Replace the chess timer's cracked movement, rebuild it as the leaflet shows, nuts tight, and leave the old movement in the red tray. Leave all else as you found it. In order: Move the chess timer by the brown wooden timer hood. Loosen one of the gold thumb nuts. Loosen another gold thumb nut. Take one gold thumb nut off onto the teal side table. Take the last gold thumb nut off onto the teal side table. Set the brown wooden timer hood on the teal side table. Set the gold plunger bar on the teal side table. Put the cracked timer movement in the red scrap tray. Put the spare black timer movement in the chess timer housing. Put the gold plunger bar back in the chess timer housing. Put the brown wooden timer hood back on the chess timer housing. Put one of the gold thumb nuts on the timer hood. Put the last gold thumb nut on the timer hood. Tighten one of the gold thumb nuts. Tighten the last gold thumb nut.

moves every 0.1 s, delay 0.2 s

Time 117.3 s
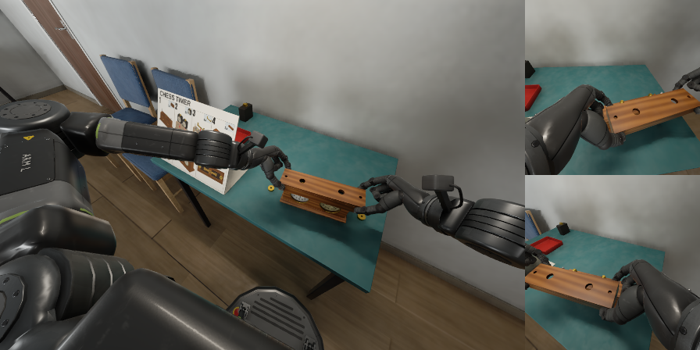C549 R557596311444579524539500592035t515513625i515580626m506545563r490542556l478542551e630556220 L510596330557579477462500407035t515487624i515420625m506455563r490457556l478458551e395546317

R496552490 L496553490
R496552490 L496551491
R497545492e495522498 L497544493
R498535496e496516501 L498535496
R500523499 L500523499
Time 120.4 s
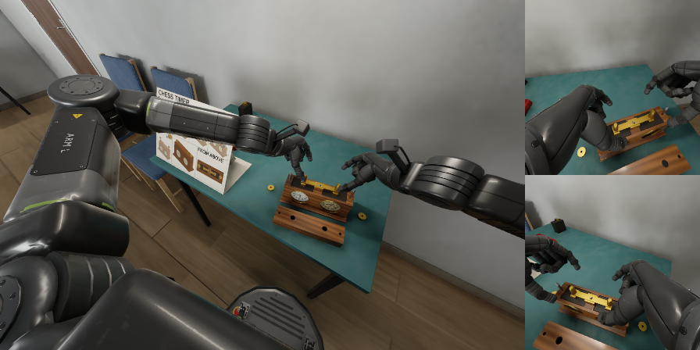C550 R552597329450584521538500592048t515504625i515589626m506544574r490540566l479539560e624554241 L527597339550584479461499408047t515496624i515411625m506456574r490460566l479461560e415541327

hold
R500500499t500502500i500499500 Lt500498500i500503500
R500505499t500508500i500494500 L500504499t500492500i500508500
R500511499500499500500t500511500i500490500 L500511499501499499500t500489500i500512500
R500516499t500511500i500490500 L500517499t500489500i500512500
R500519499t500510500i500490500 L499519499t500490500i500512500
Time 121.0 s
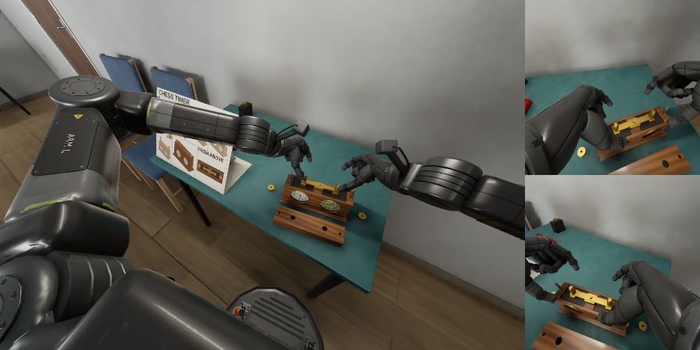C550 R552598329450584521539500592044t515506625i515587626m506544574r490540566l478539560e624555241 L527598340550584479461500408043t515493625i515414625m506456574r490460566l479461560e416541327

R500518499t500509500i500488500 L499517499t500491500i500505500
R499513499t500509500i500494500 L500513499t500492500i500506500
R499506499t500502500i500494500 L500507499t500500499i500505499
Rt501503500 Lt500496499i501510499m500500498r500499498l500500498
Rt500503499i500493499l500500499 Lt500501500i500501500m500500501r500499500l500500501
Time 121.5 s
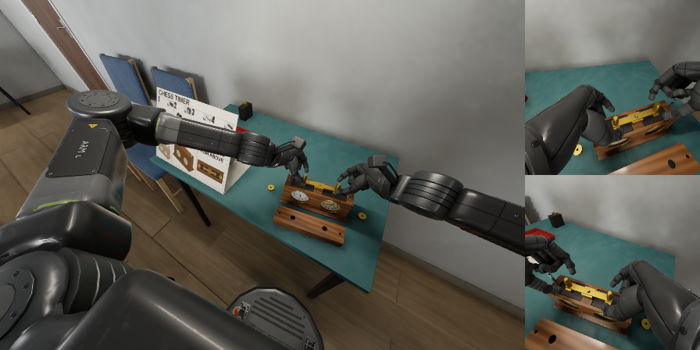C550 R552607329450584521538500593020t515522625i515571626m506544574r490540566l478539560e623560241 L527607340551584480462500407020t515477625i515428626m506456574r490460566l479461560e416548328

Rt500502500i500499500 Lt500496500i500502500m500500501l500499500
Rt500502500i500496500 Lt500500501r500500501l500500501
Rt500504500i500495500l501500500 Lt500496500i500504500
Rt500505500i500493500 Lt500495500
Rt500505500i501493500 Lt500494500i500504500
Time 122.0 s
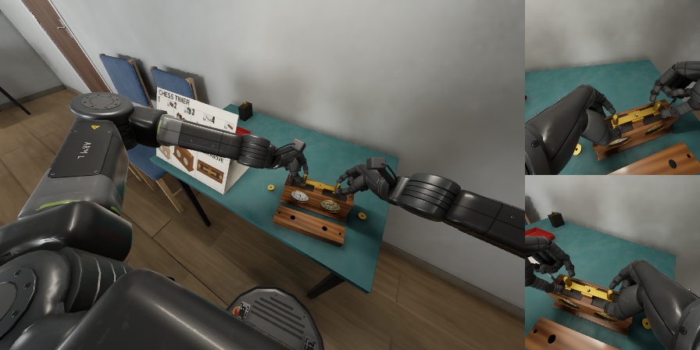C550 R552608329450584521538500592014t515526624i515566626m506544574r490540566l478539559e623561241 L527608340551584480462501407015t515475624i515434625m506457574r490459566l479461559e416549328

Rt500504500i501494500 Lt500495500i500504500
Rt500504500i501493500 Lt500496500i500504500
Rt500504500i500499499 Lt500496500i501504500
Rt500502499i500495498 Lt500496500i500499500
Rt501507497i502490496m500500499r500500498l500500499 Lt500495500i500499500
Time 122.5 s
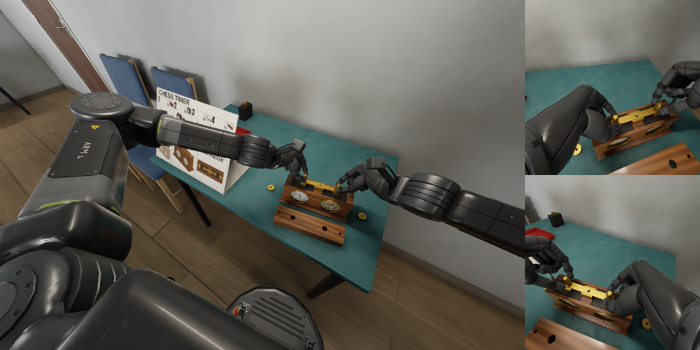C550 R552608329450584521538500592004t515532625i516557627m506544574r490540566l479539559e623561241 L527608340551584480462501407005t515468624i516440625m506457574r490460566l479461560e416549328

Rt501512496i502485495m500500497r500500497l500500497 Lt500496499i500505499m500500499
Rt501514496i502485495r500500497 Lt501493497i502512496m500500497r500500497l500500498
Rt501513496m500500497r500500497l501501497 Lt501489496i503516495l501500497
Rm500500497r500500497 Lt501488496m500500497r500500497
Rm500500497r500500497l501501498 Lm500500497r500500497l501499497
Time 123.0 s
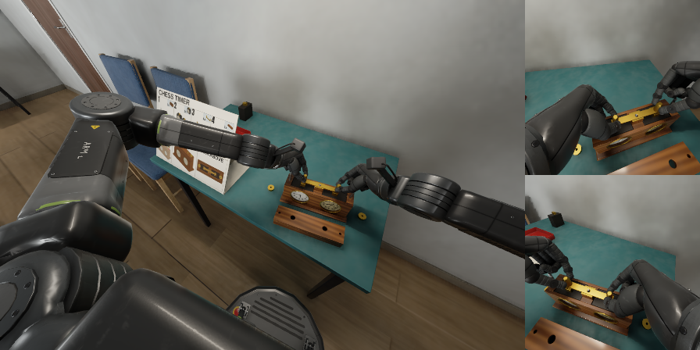C550 R552608329450584521538500592002t515533624i516556626m506544572r490540564l479539557e623561241 L527608340551584480462501407002t515465625i516440626m506456574r490460566l478461560e416549328

Rm500500497r500500497l500500498 Lt501487496m500500497r500500497
Lm500500497r500500497l500500498
Rm500500497r500501497l500500498 Lm500500497r500500497l500500498
R500498499 L500497499
R500493499m500500497l500501498 L500492499m500500497r500499498l500499498
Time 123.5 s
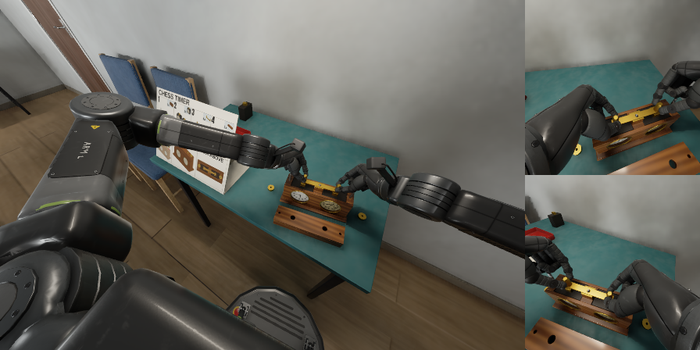C550 R552608329450584521538500592002t515533624i516556626m506544567r490540559l479540553e623561241 L527608340551584480462501407001t515465624i517442625m506456568r490460560l479460555e416549328

R500485500 L500485499
R501478503t502513496i503486494m500501498r499501499l500501499e500485502 L501478503m500500497r500499498l500499498e501483500
R503476509 L504476509
R510483525 L511483526
R516495540r500502499l500501500 L517496540t502487496m500499499r499499499l500499499
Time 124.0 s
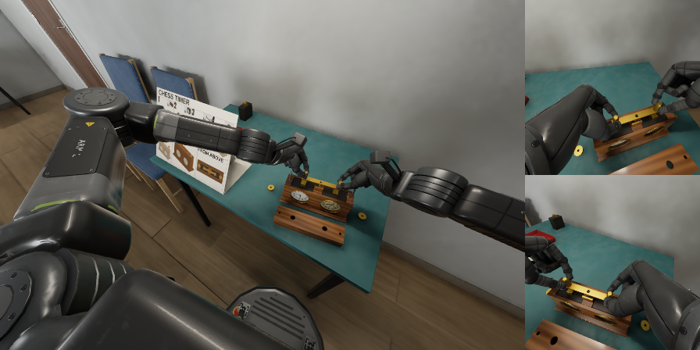C550 R552603330450584521538500592002t515533624i516555626m507544564r490541557l478541551e624558241 L527603340551584480462501407001t515465624i517442625m506456564r490459557l478459552e416545328

R518511546 L518511546e525501508
R516524541 L516524541e526507508
R511538528e489516517 L511538528
R507547516e490522512 L507547516
R503550508e491526508 L504550509
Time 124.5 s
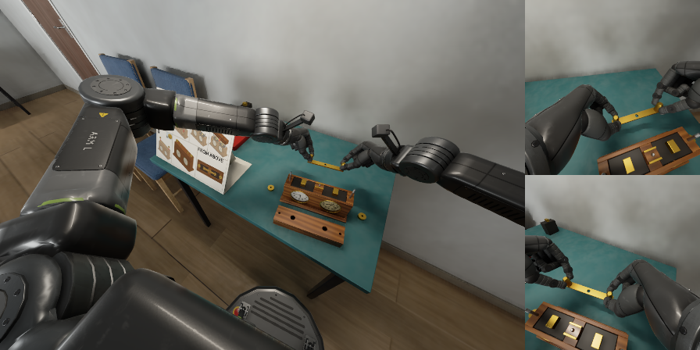C550 R560604348449584520538501593002t515533624i517555625m506545563r490543556l478542551e619557250 L534604359550584479462500408002t515465624i517442625m506455563r490458556l478458551e426543330

R502548506e490527507 L502548506
R501540503e491523505 L501540502
R500530500e493518503 L500529500
R500517499 L500517499
R499510498 L500510499
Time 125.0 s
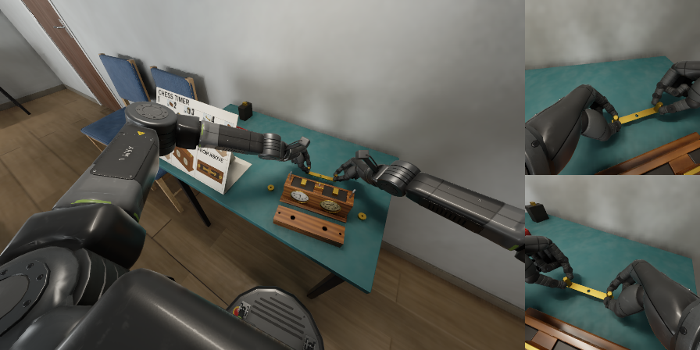C550 R562628354449584520538501593002t515533624i517555625m506545563r490543556l478542551e614569254 L537629365550584479462500408002t516465624i517442625m506455563r490458556l478458551e433558332

L500502499
hold
hold
Rt503514496i501487495
Rt502510497i500490497 Lt502490497i500509497r500499500
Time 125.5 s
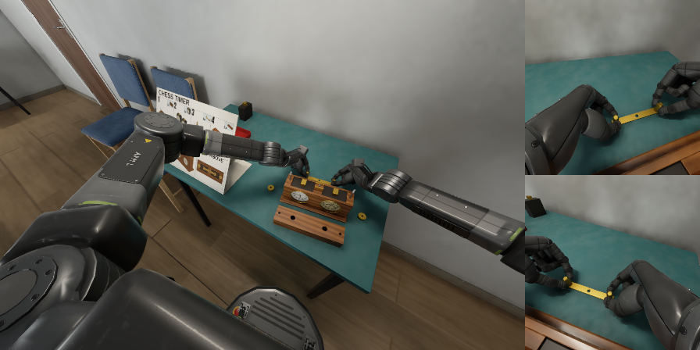C550 R562634354450584521538500592002t515533624i517555625m506545563r490543556l478542551e613572254 L537634365551584480462501407002t516465624i517442625m506455563r490458556l478458551e434562332

Rt500503499i500497499 Lt501497499i500503499
R500498499t500499500i501500500 L500498499t500501500i501500500r500501500
Rt500498500i501501499 L500497499t500501500i501499500r500501500
R500497499t500498500i501501500 L500497499t500502500i500498500
R500491499t500498500i500502500 L500496499t500502500i500498500
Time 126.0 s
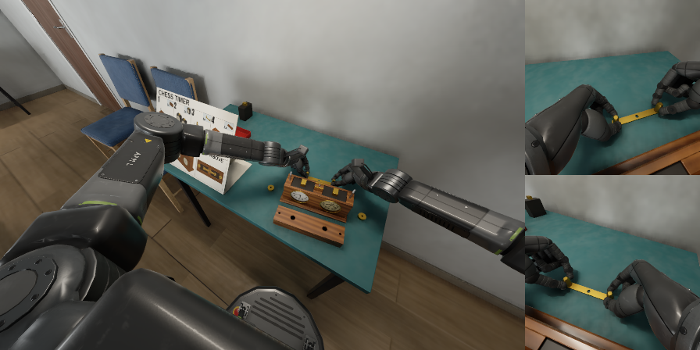C550 R562634354450584521538500592004t515531624i517557626m507545563r490543556l478542551e613572254 L537634365551584480462500407004t516467624i517441626m506455563r490458556l478458550e434562332

R500484499t500495500i499507500m500500502r500499501l500499501 L499495499t500505500i499495500m500500502r500500501l500501501
R499474499t500492500i499511500r500499502l500500503 L499490499t500507500i499492500r500501504l501503503
R499465499t500495500i498510500m500499506r500498506l500499504 L499485499m500502507r500501507l500501504
R499456497501496497500t500498500m500499504r500499504l501498506e507472499 L500481500i499496500m500501504r500501506l500501503
R497450495503492494500m500499508r500499506e507467498 L499481499m500500506l501501505
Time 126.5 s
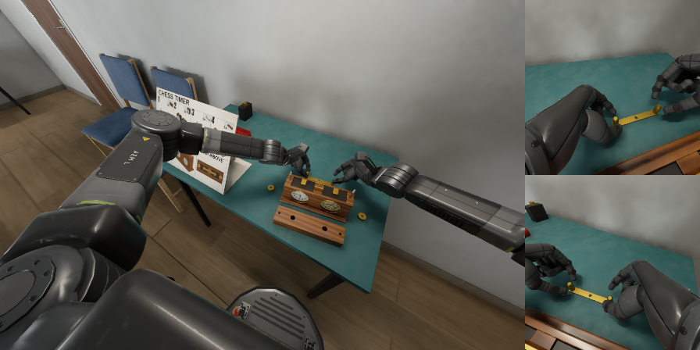C550 R562626354450584521538500592016t515525624i516566626m507545565r490542557l478542553e614569254 L537631365551584480462500407014t515473624i516434626m506455565r490459558l478460553e433561332

R496446494503491492500r500499505l500500502e506466497 L499478499m500500503r500500502l501501504
R496445493503491492500r500499503l500500502e504467497 L498475499m500500502r500500502l501500504
R496445493503491492500r500500502e503469496 L497472499m500500502r500500502l500500502
R496443494503491493500l501499502e501470497 L496470499m500500502r500500502
R496444494503491493500e501471495 L496469499m500500502
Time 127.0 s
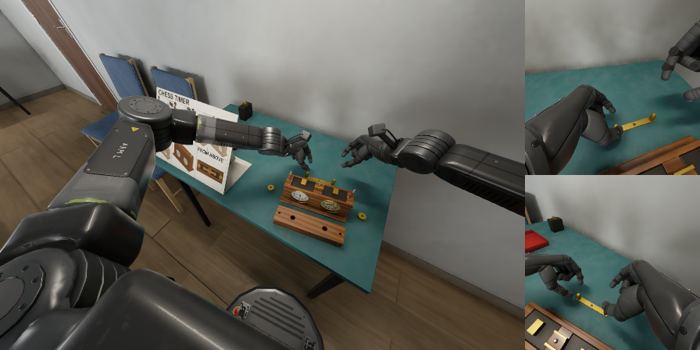C550 R561602352456588519527493596018t515524624i515570626m507543573r490540565l478540558e617553252 L537621365551584480462501407016t515475624i516431626m506457571r490460564l479461558e431553332

R496444493503491492500e498472498 L496469499m500500502
R496444493503491492500e498475497 L496468499
R496444493503490493500e497475499 L496469498
R496446493503490492500e495477499 L497469498
R495449492504489491500e494478500 L497469499
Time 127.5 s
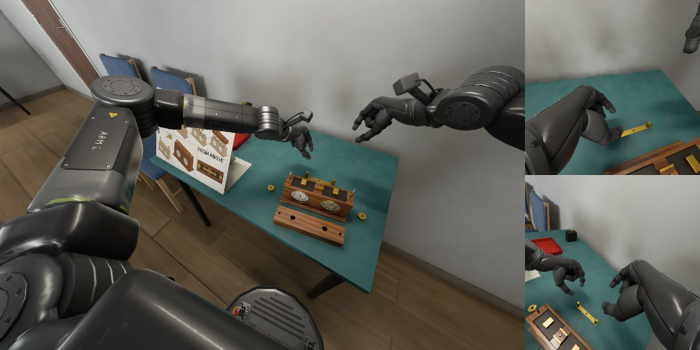C550 R560571349467593518508484598018t515524624i515570626m507543574r490540566l479539560e618538250 L534604365551584480462501407016t515475624i515431626m507457574r490460566l478461559e428543331

R495461491504488490500 L496468500
R495476490504487489500 L496470499
R495486491505487489500 L497469498
R495493491505487489500 L497469498e496484495
R495497490505486489500 L497469499
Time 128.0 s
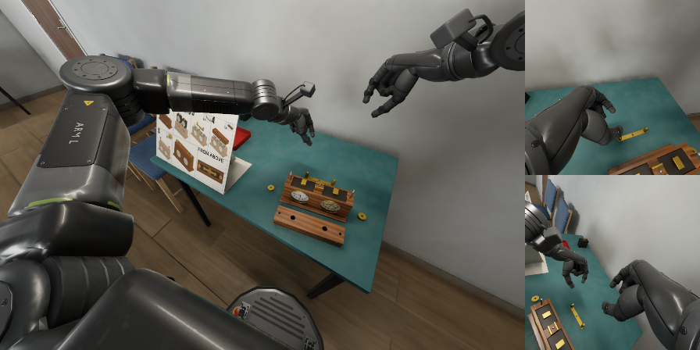C550 R558551345480596519483478596018t515524624i515570626m507543574r490540566l479539560e616529249 L533588365551584480462501407016t515475624i515431626m507457574r490460566l478461559e425535329

R494498489505486488500 L496469499
R495500489505487488500 L496470499
R495500490505487489500 L496469499
R495503490504487489500 L497469499
R495506490504487489500 L497469499
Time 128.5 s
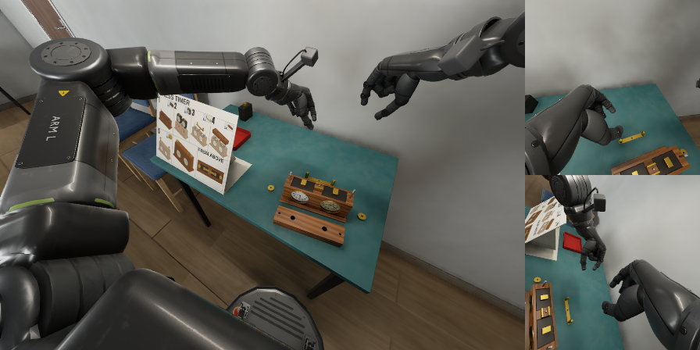C550 R556550340495597525455476586018t515524624i515570626m507543574r490540566l479539560e616528248 L531573365551584480462501407016t515475624i515431626m507457574r490460566l478461559e422528327

R495513490505486489500 L496469499e499488495
R495521489505486489500e504507496 L494469498e499488495
R495534489504487489500e505511496 L490472498e495492495
R495544490504488489500e506516497 L484475498e489495494
R495552490504488489500e506522498 L477483498e483499493
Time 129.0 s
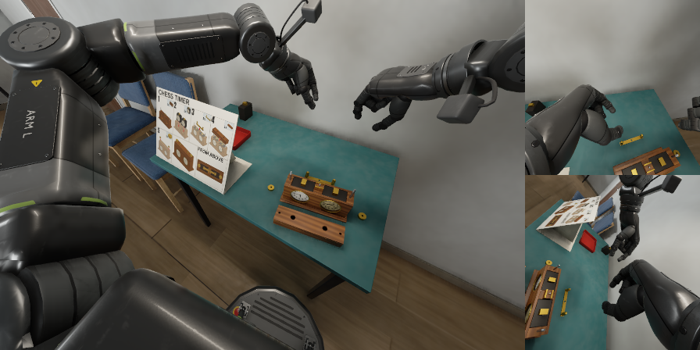C550 R554557336508594533431481570018t515524624i515570626m507543574r490540566l479539560e618530246 L529556364551584480462500407016t515475624i515431626m507457574r490460566l478461559e421522324

R495553490504488490500e505522498 L474488497500501500500e479502492
R496554490504488490500e505521498 L473495497
R496553491504488490500 L475498497
R496550491504489491500 L478499498
R497546491504490492500 L483499498
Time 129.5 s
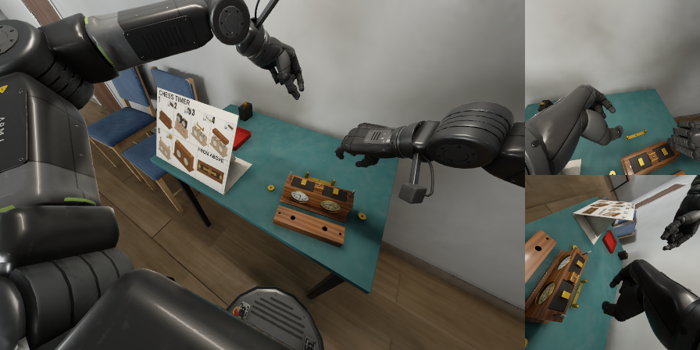C550 R552586332517589543415492552018t515524624i515570626m507543574r490540566l479539560e621541246 L517551364551584479462501408016t515475624i515431626m507457574r490460566l478461559e412522320

R498535493503492494500 L488499498
R498522495502495496500 L493499498
R499510497501497498500 L496499498
hold
hold
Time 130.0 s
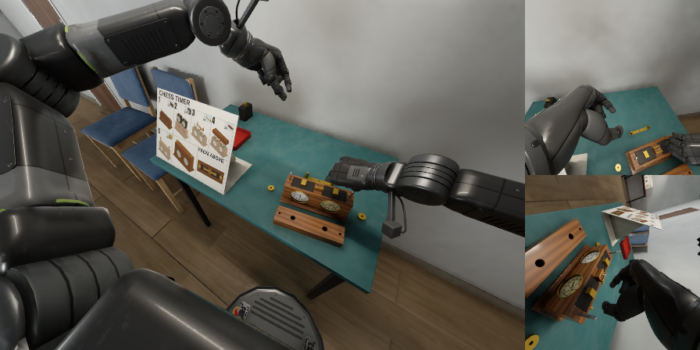C550 R551604329521584550408499539018t515524624i515570626m507543574r490540566l479539560e621551246 L509551364551584479462501408016t515475624i515431626m507457574r490460566l478461559e405525318

hold
hold
hold
L501498499
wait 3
R500505499
R500511499500501499500
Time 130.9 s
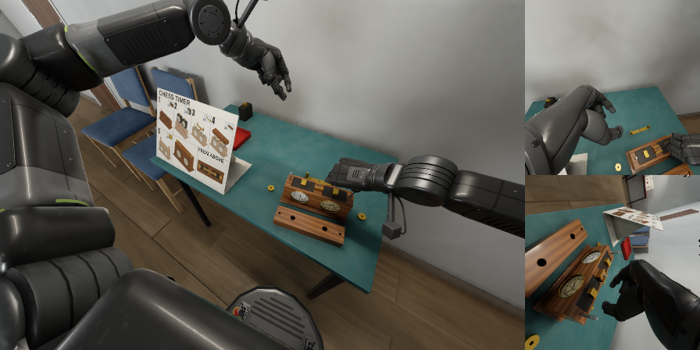C550 R551605329520584550408500538018t515524624i515570626m507543574r490540566l479539560e621551246 L509550363550584479461500408016t515475624i515431626m507457574r490460566l478461559e405525318

R500517499
R500520499
R500518499
R500513499
R500507499
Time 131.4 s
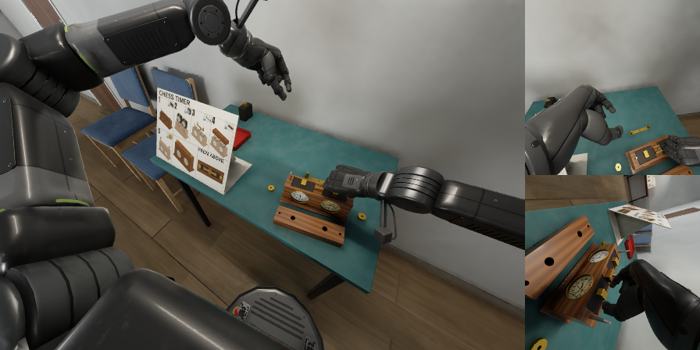C550 R551612329521584550408500539018t515524624i515570626m507543574r490540566l479539560e621555247 L509550363550584479461500408016t515475624i515431626m507457574r490460566l478461559e405525318

R500502498
hold
hold
Rt500502500i500497500
Rt500504500i500495500
Rt500504500i500495500
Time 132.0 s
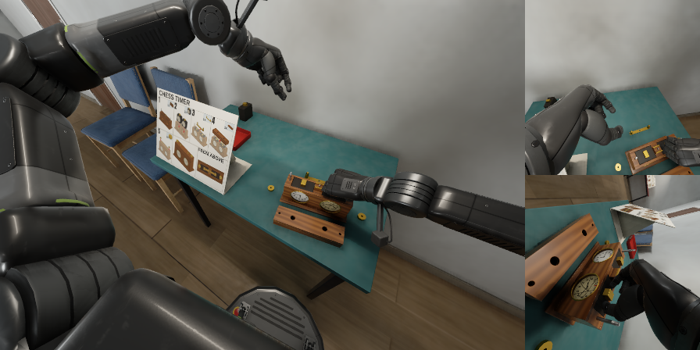C550 R551615329521584550408500539017t515524624i515568625m507543574r490540566l479539560e621558247 L509550364550584479461500408016t515475624i515431626m507457574r490460566l478461559e405525318

Rt500504500i500494500
Rt500504500i501494500
Rt500504500i501494500
Rt500504500i501494500
Rt500501500i500497499
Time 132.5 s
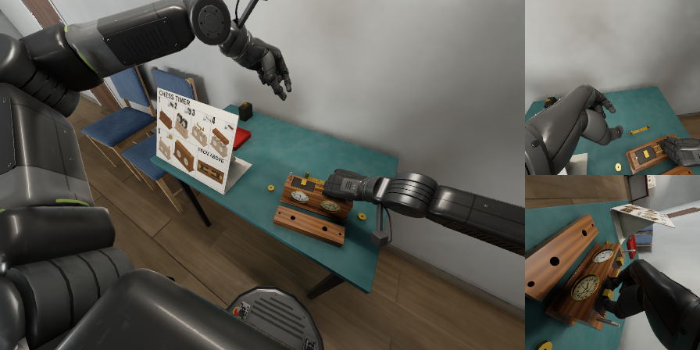C550 R551615329521584550408500539007t515530624i516560626m507543574r490540566l479539560e621558247 L509550363550584479461500408016t515475624i515431626m507457574r490460566l478461559e405525318

Rt500506498i501492497m500500499r500500499l500500499
Rt501513496i502486495m500500497r500500497l500500497
Rt501512497i502488496l501500497
Rt500507498i501493497m500500497r500500497
Rm500500497r500500497l501501498
Ri501493498m500500497l500500498
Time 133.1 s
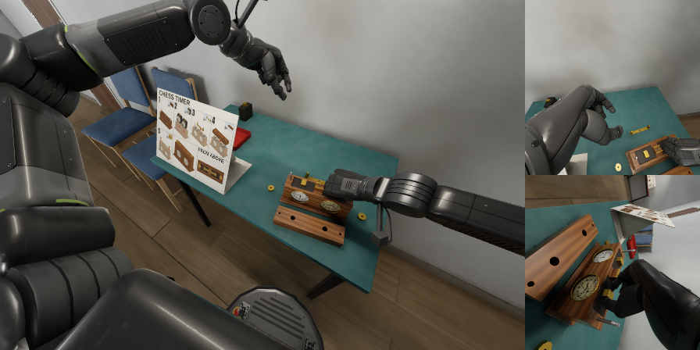C550 R551615329521584550408500539004t515531624i516557626m507544571r490540563l479539557e621558247 L509550363550584479461500408016t515475624i515431626m507457574r490460566l478461559e405525318

Rm500500497r500500497l500500498
R500497499t501506498m500500497r500500497l500500498e500496501
R500491499e501491501
R500482500m500500497r500501498l500501498
R500473499t500509498i501491497
